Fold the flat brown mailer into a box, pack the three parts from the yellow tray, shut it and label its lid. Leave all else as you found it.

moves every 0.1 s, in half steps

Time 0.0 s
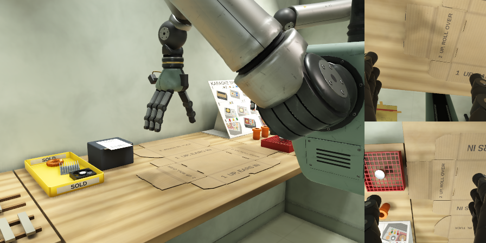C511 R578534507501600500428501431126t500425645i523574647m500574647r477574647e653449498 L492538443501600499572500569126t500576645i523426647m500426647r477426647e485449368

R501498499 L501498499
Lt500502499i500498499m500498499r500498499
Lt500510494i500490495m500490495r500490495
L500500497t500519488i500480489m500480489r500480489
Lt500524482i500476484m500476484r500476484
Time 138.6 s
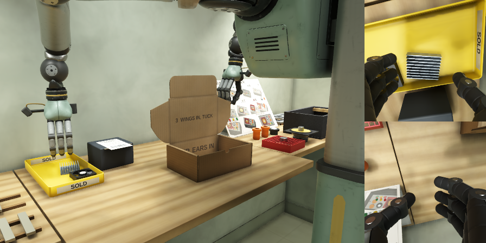C511 R548534544487599491421485440027t500476645i523521646m500521646r477522647e628440550 L404561459500600500458500591080t500550645i523452647m500452647r477452647e434455399

hold
hold
hold
L506492500500464500500t500495500i500503500m500504500r500503500
L508486500500428500500t500494500i500505500m500505500r500505500
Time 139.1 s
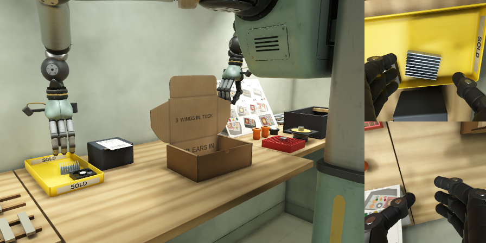C511 R548534544487599491421485440027t500476645i523521646m500521646r477522647e628440550 L404560460500600500442500582077t500548645i523453647m500453647r477453647e434456399

L511486501500414500500m500505500
L511490501501414499500t500497500i500505500m500505500r500505500
L510492502501414499500i500504500r500504500
L510496502500416500500t500498500
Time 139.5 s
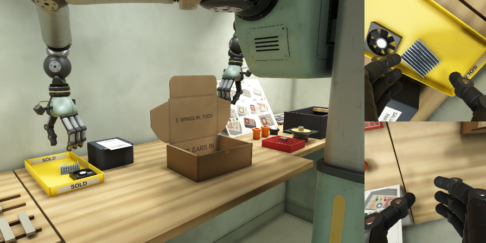C511 R548534544487599491421485440027t500476645i523521646m500521646r477522647e628440550 L406558460500600500405500531068t500544645i523458647m500459647r477458647e434458397

Re497500500 L510500502500416500500t500497500i500501500r500501500e501508507
L511504503500414500500t500491499i500504500m500505500r500504500
L514508503500414500500t500499500i500501500m500501500r500501500
L514512503501422499500
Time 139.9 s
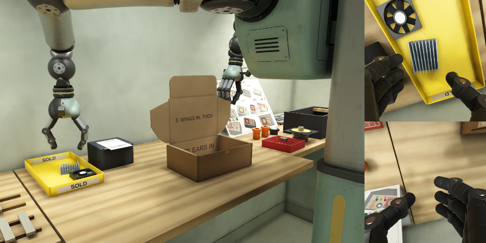C511 R548534544487599491421484440027t500476645i523521646m500521646r477522647e628440550 L408560461500600500405500469061t500540645i523460647m500461647r477460647e434461397

L508510500501450499500m500498500
hold
hold
hold
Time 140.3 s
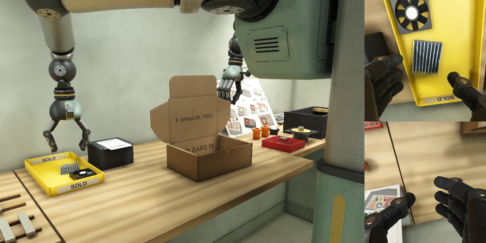C511 R548534544487599491421485440027t500476645i523521646m500521646r477522647e628440550 L409561461500600500410500455065t500542645i523460647m500460647r477460647e434463397

L499492499500536500500t500503500i500496500m500497500r500496500
L496486496500570500500t500507500i500493500m500493500r500493500
L494484497499582501500t500508500i500492500m500492500r500492500
L495488494499584501500e498480510
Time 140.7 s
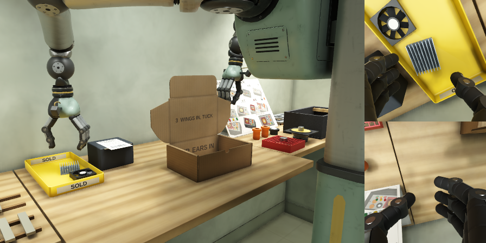C511 R548534544487599491421485440027t500476645i523521646m500521646r477522647e628440550 L408559461500600500400500502077t500548645i523453647m500453647r477454647e434461397

L494492497500584500500m500497500e498480510
L495496494500584500500e498482507
L493500495500584500500
L492502494500584500500
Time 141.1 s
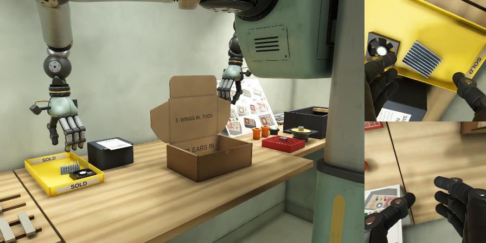C511 R548534544487599491421485440027t500476645i523521646m500521646r477522647e628440550 L406559460501600500420501560081t500550645i523452647m500452647r477452647e434457398

L490510495500584503500
L492514494500578503500
L496508496500550500500
hold
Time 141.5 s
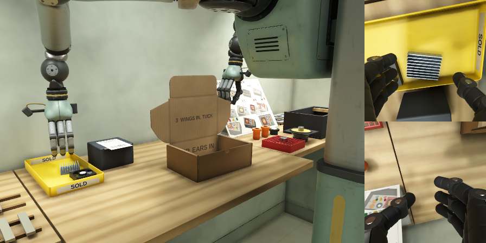C511 R548534544487599491421485440027t500476645i523521646m500521646r477522647e628440550 L404561459500600500455500589081t500550645i523452647m500452647r477452647e434456399

L501498499
hold
L501498499500494500500t500497500i500502500m500502500r500502500
L506492500500466500500i500501500m500501500r500501500
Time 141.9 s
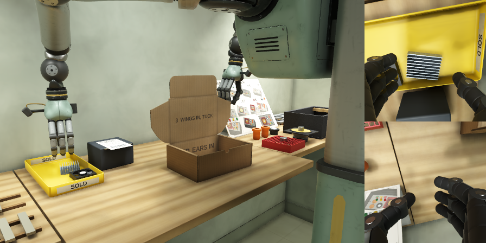C511 R548534544487599491421485440027t500476645i523521646m500521646r477522647e628440550 L404561459501600500451500587079t500549645i523452647m500452647r477452647e434456399

L508486500500436500500t500490500i500505500m500504500r500504500
L510486502500420500500t500498500i500502500m500502500r500502500
L510490502500418500500t500495500i500504500m500504500r500504500
L510492502500418500500t500503500i500501500m500501500r500501500
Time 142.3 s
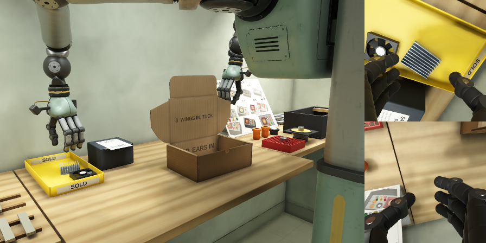C511 R548534544487599491421485440027t500476645i523521646m500521646r477522647e628440550 L405559460500600500415500552072t500544645i523455647m500455647r477455647e434458397

Re496502501 L510496502500416500500t500502500i500499500e500506503
L511500503500416500500i500499500r500499500
L513502505501416499500
L514510503501418499500
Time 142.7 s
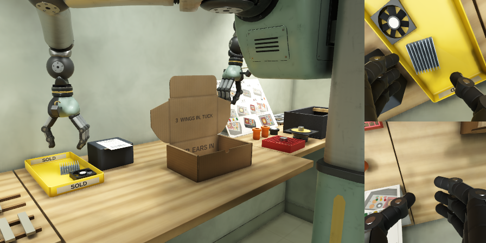C511 R548534544487599491421484440027t500476645i523521646m500521646r477522647e628440550 L408559461500600500401500485073t500546645i523455647m500456647r477455647e434460397

L513514502500424500500
L508508503500454500500
L504502502500484500500
hold
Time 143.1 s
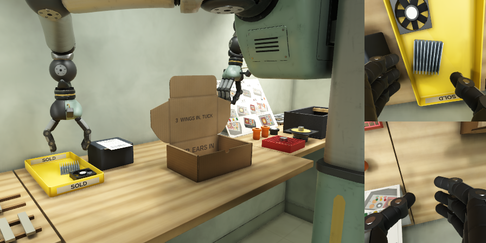C511 R548534544487599491421485440027t500476645i523521646m500521646r477522647e628440550 L409561462500600500410500457073t500546645i523455647m500456647r477455647e434463397

hold
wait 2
L499492496501534501500t500504500i500497500m500496500r500497500
L495486494501570501500i500496500
L493484495500584500500i500497500r500497500e500480508
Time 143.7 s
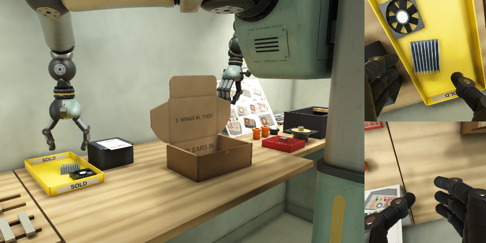C511 R548534544487599491421485440027t500476645i523521646m500521646r477522647e628440550 L408560461500600500402500481077t500548645i523453647m500453647r477453647e434461396

L494488497499584501500e501480513
L494492497499584501500e501482513
L495496494500584500500
L492498494500584500500
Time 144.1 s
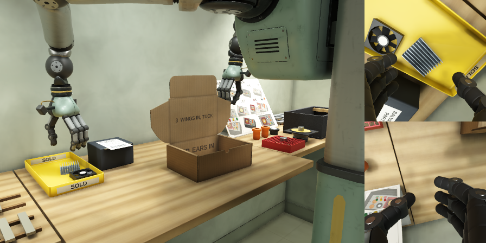C511 R548534544487599491421484440027t500476645i523521646m500521646r477522647e628440550 L407558460500600500410500543080t500549645i523452647m500452647r477452647e434457397

L492502494500582500500
L490510495500584500500
L490514495500578503500
L496508496500548503500
